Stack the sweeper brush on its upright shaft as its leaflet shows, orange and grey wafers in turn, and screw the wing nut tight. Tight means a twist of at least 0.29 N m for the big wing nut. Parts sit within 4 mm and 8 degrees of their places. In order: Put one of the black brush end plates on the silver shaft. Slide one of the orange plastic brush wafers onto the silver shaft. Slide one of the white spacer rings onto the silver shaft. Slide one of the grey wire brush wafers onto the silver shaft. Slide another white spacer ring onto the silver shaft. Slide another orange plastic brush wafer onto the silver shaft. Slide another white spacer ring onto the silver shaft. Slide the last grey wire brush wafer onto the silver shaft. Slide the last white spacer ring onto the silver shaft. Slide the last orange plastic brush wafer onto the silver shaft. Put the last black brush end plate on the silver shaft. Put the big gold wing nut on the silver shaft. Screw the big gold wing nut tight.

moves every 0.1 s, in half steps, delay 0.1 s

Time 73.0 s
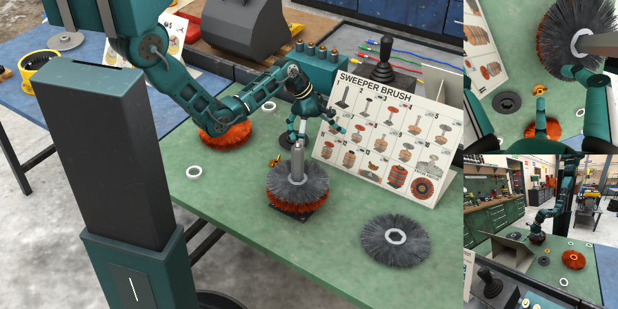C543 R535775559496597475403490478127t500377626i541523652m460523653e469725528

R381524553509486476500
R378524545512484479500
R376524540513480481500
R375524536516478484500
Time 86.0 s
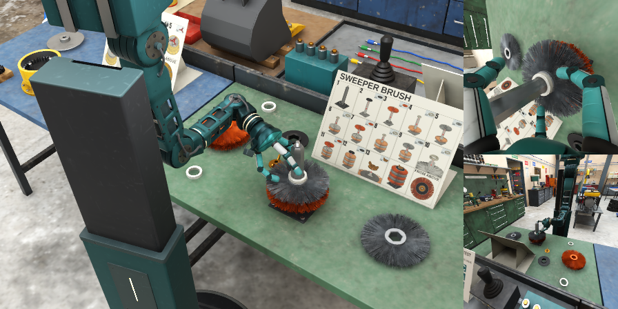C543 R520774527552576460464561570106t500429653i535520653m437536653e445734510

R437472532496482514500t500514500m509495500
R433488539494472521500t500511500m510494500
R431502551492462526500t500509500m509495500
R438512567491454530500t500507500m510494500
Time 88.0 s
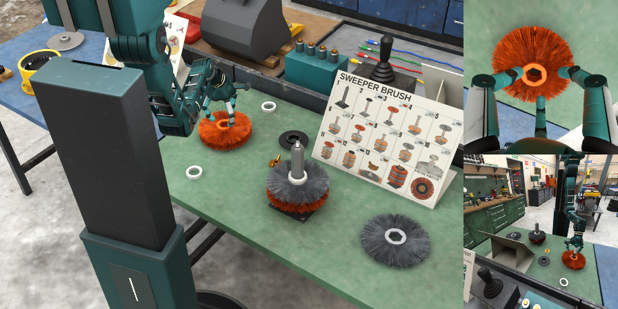C543 R473789612502600498448500415066t500458653i536521652m464521653e447729533

R498500507503496501500
hold
hold
R501514502
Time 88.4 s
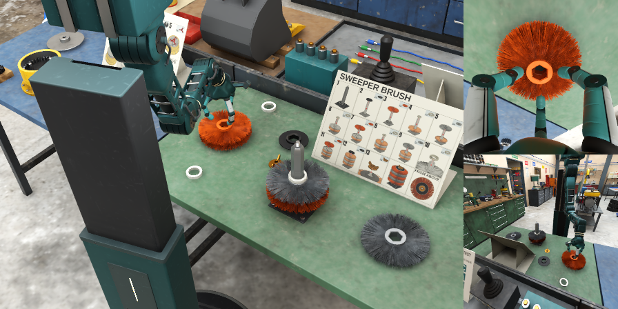C543 R472789614501600500451500413066t500458653i536521652m464521653e448728535

R501530502501500502500
R501534502
R501530502
R501524502
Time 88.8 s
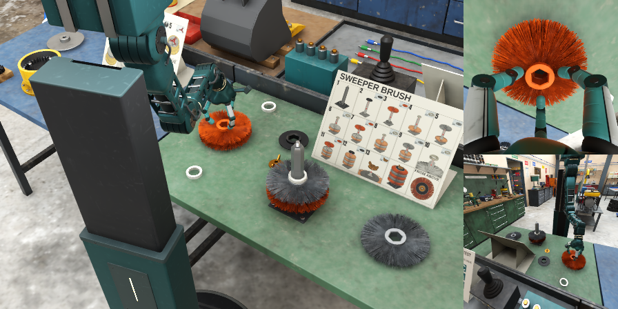C543 R472795614500600500451500413066t500458653i536521652m464521653e448728535

R501516502
R500508500
hold
hold
Rt500505500i496498500m504497500
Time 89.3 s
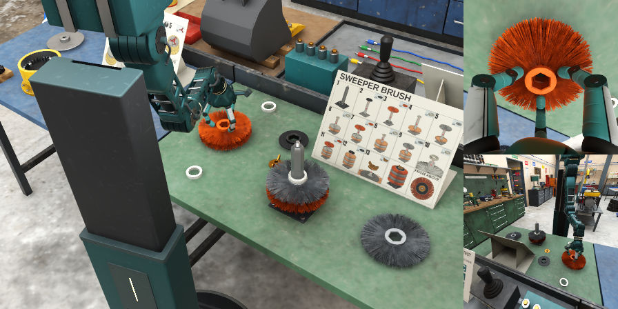C543 R472797615500600500451500413066t500458653i536521652m464521653e448727536

hold
Rt500505500i496498500
Rt500505500i496498500m504497500
Rt500505500i496498500m504497500
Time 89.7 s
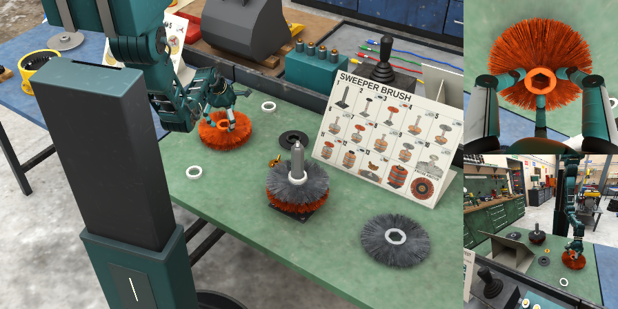C543 R472797614500600500451500413058t500463653i533519652m468519653e448727536

Rt500500499i496498500m501499500
Rt500502500i499500500m501499500
Rt500514496i484491495m517490494
Rt500527490i470483485m531482484
Rt500535483i461477475m541476474
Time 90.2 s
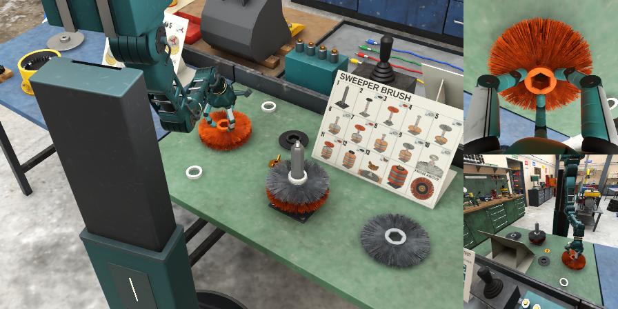C543 R472797614500600500451500413052t500465653i529517652m470517652e448727536

Rm540477475
Rt500526488i468482481m533481481
Rt500523489i469482481
Rt500524488i468481480m533481479
hold
R499496498t500526487i466480478m535480478
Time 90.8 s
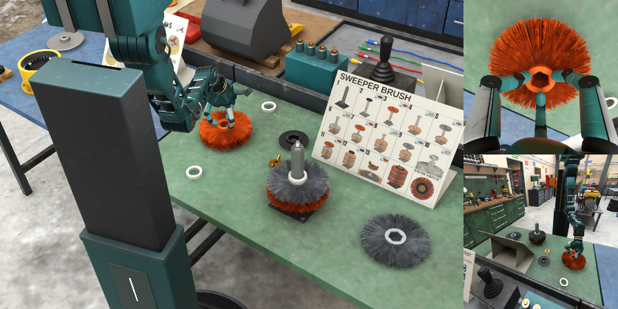C543 R472797615500600500451500413041t500473650i525515651m474515651e448727536

R499474498
R506448498502506499500
R515434489503514501500
R531426468501524502500
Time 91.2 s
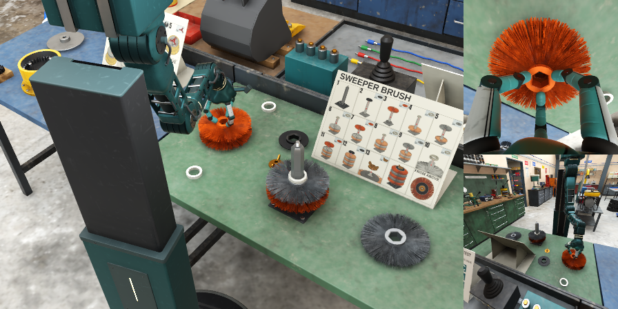C543 R473791614500600500450500413041t500473650i525515651m474515651e448728535

R550418449498530501500
R564414434498534501500
R572418425498536501500
R572420421498536501500
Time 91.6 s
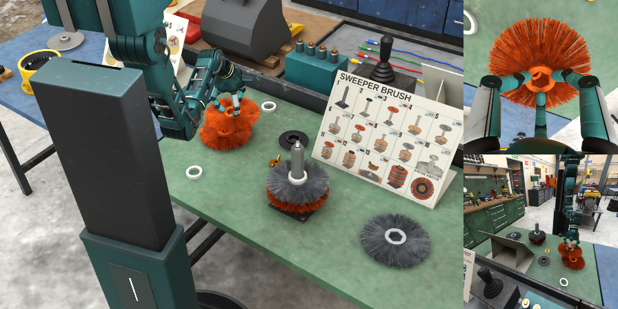C543 R482775604499600501433500425041t500473650i526515651m474515651e449730529

R569422417497536499500
R568424414497536499500
R568424414497536499500
R567424412498536501500
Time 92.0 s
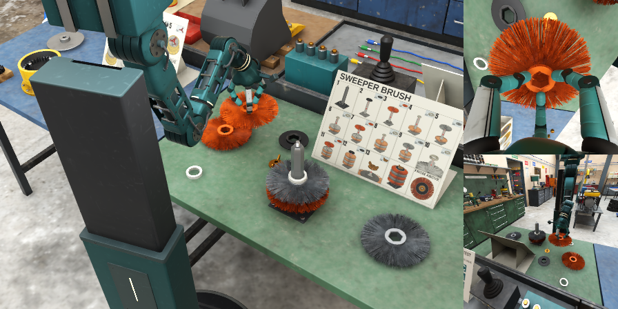C543 R497758587499600501416500446041t500473650i526515651m474515651e453730526

R564424409498538501500
R563430405497538499500
R563436400497538499500
R562448395497540499500
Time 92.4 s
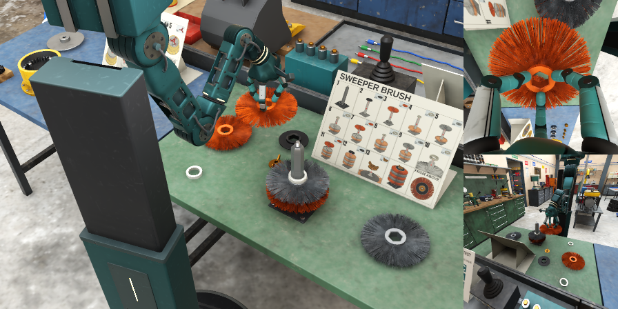C543 R510742567500600502404500470041t500473650i526515651m474515651e461729525

R560464389500540500500
R557484388500540500500
R551504390497540499500
R540518406497534499500
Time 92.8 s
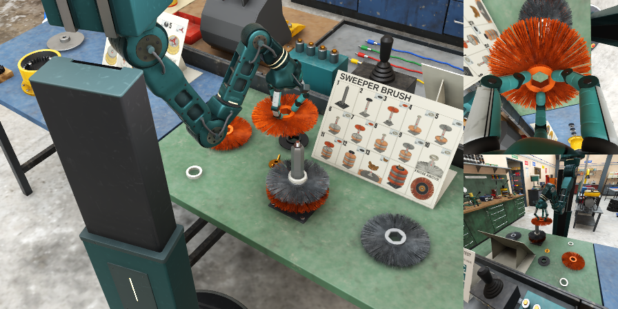C543 R523735544500600502400500499041t500473650i526515651m474515651e469728521

R528522432497524499500
R516514461497514499500
R505506484
R501502497
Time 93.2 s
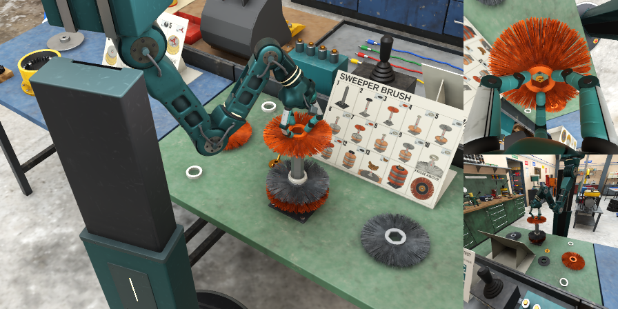C543 R529738529500600501402500518041t500472650i526515651m474515651e469729515

hold
hold
R500516500501500502500
R499532498
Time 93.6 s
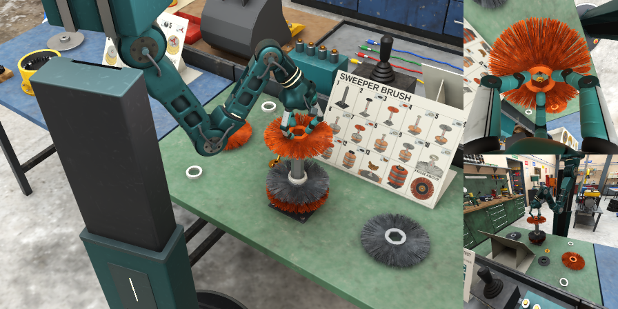C543 R529739528501600501402500518041t500472650i526515651m474515651e469729514

R499536498
R500532500
R500528500502502499500
R498530501
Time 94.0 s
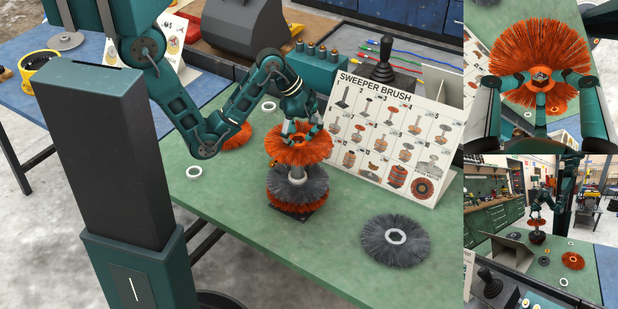C543 R529746528500600501402499519041t500472650i526515651m474515651e465730513

R500544500500500500500
R500560500
R500572500
R500576500
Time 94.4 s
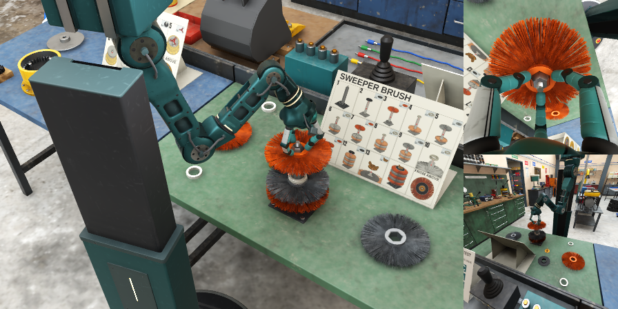C543 R529755528499600501402499519041t500472650i525515651m474515651e460732511

R500568500
R500554500
R500538500
R500524500
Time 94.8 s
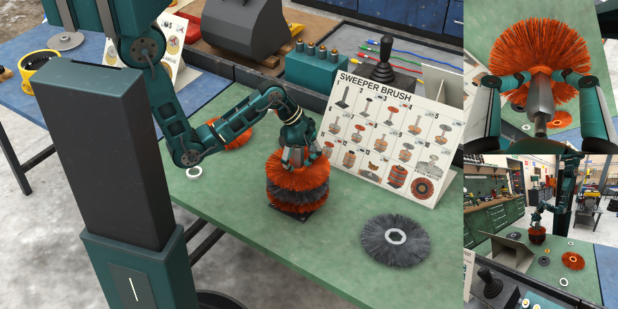C543 R529770528499600501402499519041t500472650i526515651m474515651e454733508

R500510500
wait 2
R500500500t500523489i469482481m532482480
Rt500510496i484491493m517490492
Rt500493501i503502500m497502500
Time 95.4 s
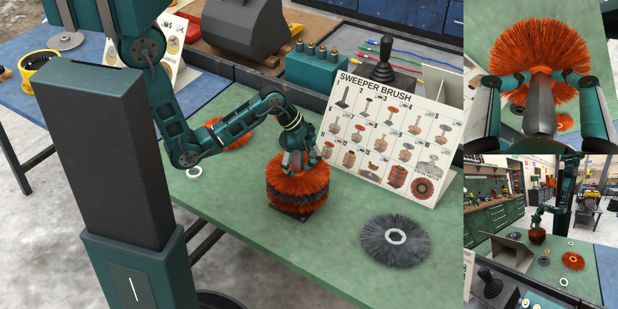C543 R529773528499600501402499519041t500472651i526515651m474515651e453733508

Rt500486502i511506501m489506501
Rt500484502i513507502m488507501
Rt500487501i510506501
Rt500497500i503502500m496502500
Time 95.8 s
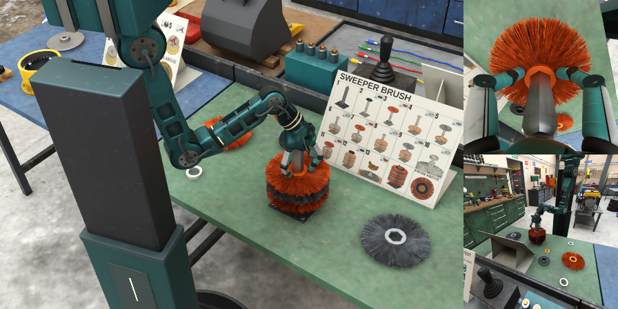C543 R529773528499600501402499519065t500458652i535520652m465520652e453733508

Rt500501500
hold
Rm501500500
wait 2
R500478500t500494500i505503500m495503500
R500452500t500488500i510506500m490506500
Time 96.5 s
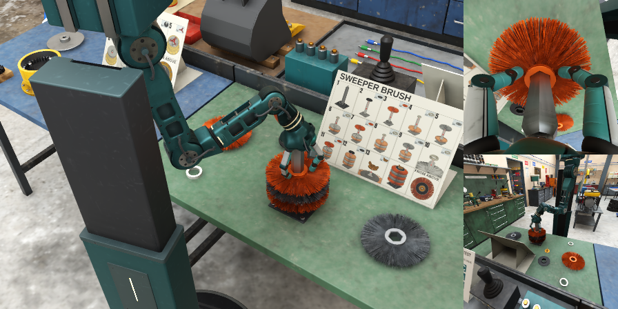C543 R529773528499600501402499519068t500458652i537521652m464521652e453733508

R500422500t500488500i510506500m489506500
R500404500
R500404500
R501416502500500500500
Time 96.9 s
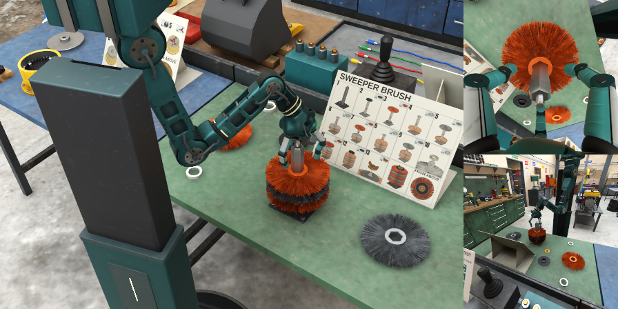C543 R529758528500600502402500519091t500446652i546527652m454527652e458732510

R494440515499500496500
R488462534497498491500
R484478566500494487500
R484484596503490484500
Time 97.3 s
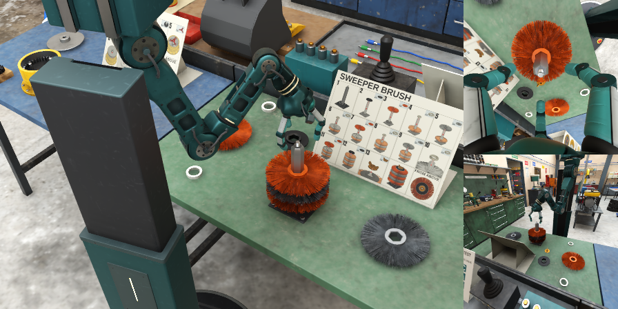C543 R528745531504600501402503519093t500445652i547527652m453527652e463731514

R488490616507486483500
R494496627507484483500
R497500628509484482500
R495500628511486482500
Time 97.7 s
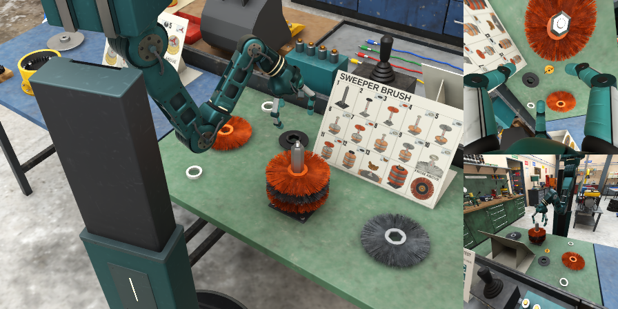C543 R526742555516599505402515510093t500445652i547527652m453527652e461730521

R493498629510486480500
R491498630510484480500
R489500628512484479500
R489500628513484481500
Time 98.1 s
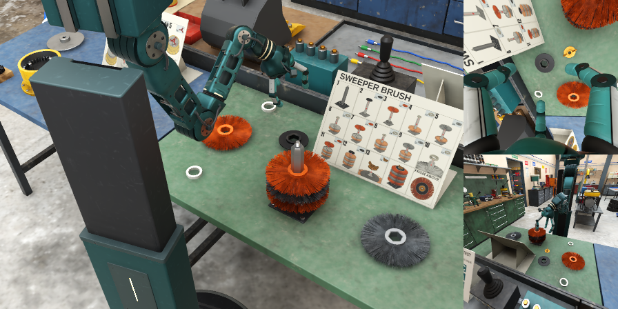C543 R525742583529595513404529500093t500445652i547527652m453527652e459728530

R488498627513482481500
R488496627512482479500
R486494627512482479500
R483494626512480479500
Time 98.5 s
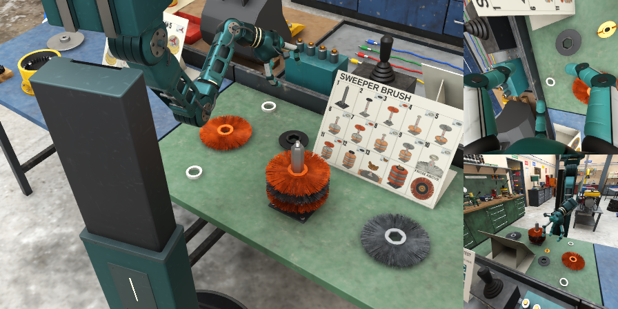C543 R523741611540588525410543491093t500445652i547527652m453527652e458724540

R482492622513480481500
R483492613513480483500
R489494586511482488500
R493496553508488491500
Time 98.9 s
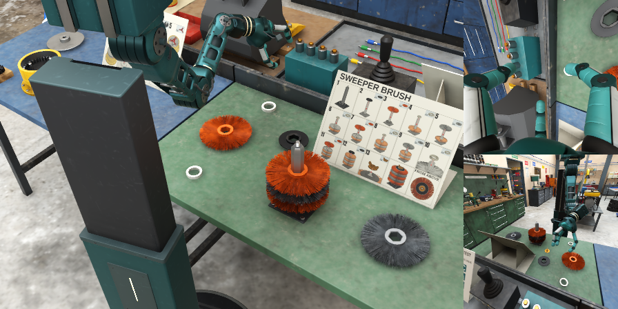C543 R519739638547580538419556483093t500445652i547527652m453527652e457717552

R498496524
R500498506502498499500
hold
hold
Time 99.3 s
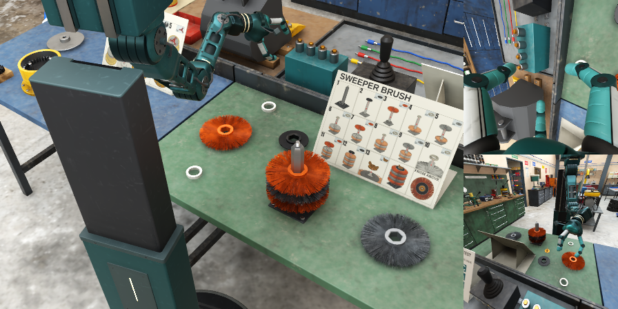C543 R518739645548577543422560480093t500445652i547527652m453527652e457715555

hold
hold
R500502500
R500508500e500508500
R500520500e500520500
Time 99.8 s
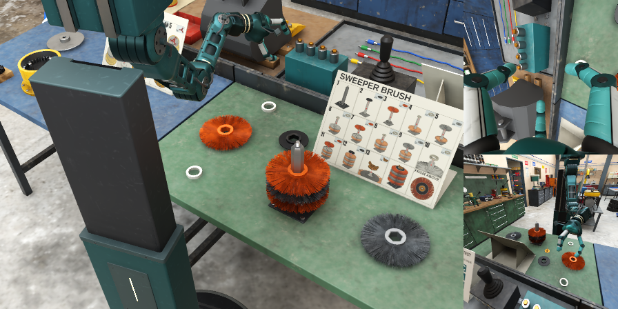C543 R518739645548577543422559480093t500445652i547527652m453527652e457715555

R500530500e500532500
R500538500e500540500
R500546500e500544500
R500556500e499544498
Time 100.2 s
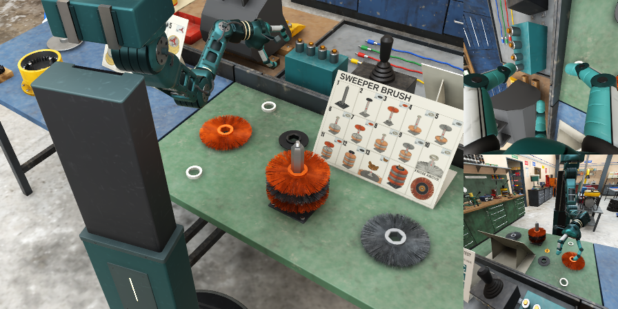C543 R518746645548577543422559480093t500445652i547527652m453527652e457721555

R500550500e499542498
R500542500e500542500
R500542500e500544500
R500544500e500544500
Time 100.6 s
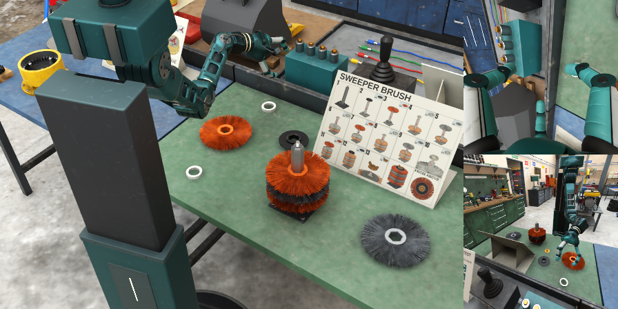C543 R518757645548577543422560480093t500445652i547527652m453527652e457730555

R500544500e500544500
R500544500e500544500
R500542500e500544500
R500542500e500544500
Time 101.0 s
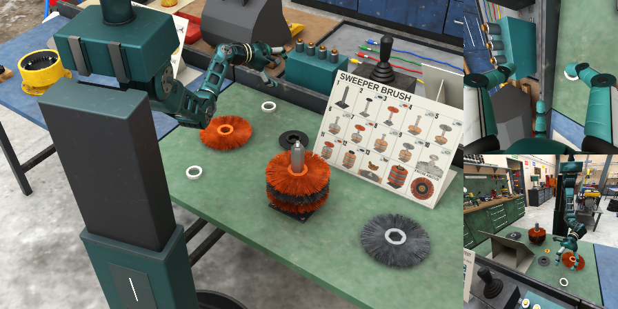C543 R518766645548577543422560480093t500445652i547527652m453527652e457740555

R500542500e500544500
R500544500e500544500
R500546500e500544500
R500544500e500544500
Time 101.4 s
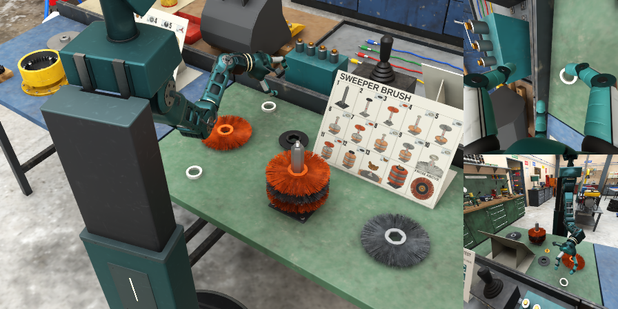C543 R518776645548577543422560480093t500445652i547527652m453527652e457749555

R500542500e500544500
R500542500e500544500
R500542500e500544500
R500544500e500544500
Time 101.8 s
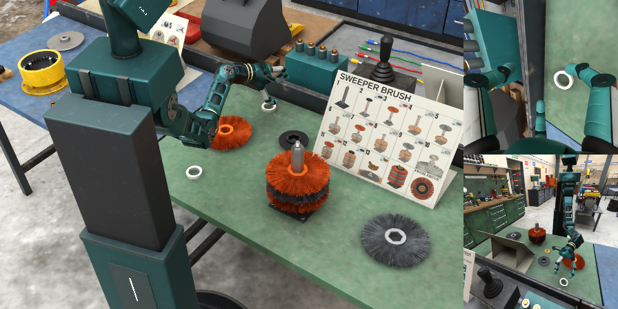C543 R518785645548577543422560480093t500445652i547527652m453527652e457759555

R500542500e500544500
R500536500e500544500
R500526500e500536500
R500514500e500520500
